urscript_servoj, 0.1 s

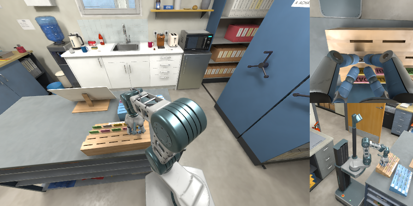R joints -42 9 -15 135 0 60 -15, 380 234 128, 0 0 -100, 68 74 0, 21, tips 0 -20 158, 20 0 158, 0 20 157, -20 0 157. Torso joints 588. Base. Camera 22 156 704, 71 -6 -70, -9 -100 0
servoj([-0.7253, 0.1619, -0.2640, 2.3624, 0.0009, 1.0443, -0.2650])
rq_move(222)
set_thumb([0.000, -0.020, 0.158])
set_index([0.020, 0.000, 0.158])
set_middle([0.000, 0.020, 0.157])
set_ring([-0.020, 0.000, 0.157])
set_torso([0.588])
set_base([0.000, 0.000, 0.0000])

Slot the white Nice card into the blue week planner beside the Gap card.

servoj([-0.7226, 0.1603, -0.2435, 2.3943, 0.0008, 0.9908, -0.2658])
rq_move(231)
set_thumb([0.000, -0.014, 0.158])
set_index([0.015, 0.000, 0.158])
set_middle([0.000, 0.016, 0.158])
set_ring([-0.016, 0.000, 0.158])
set_base([0.000, 0.000, 0.0002])
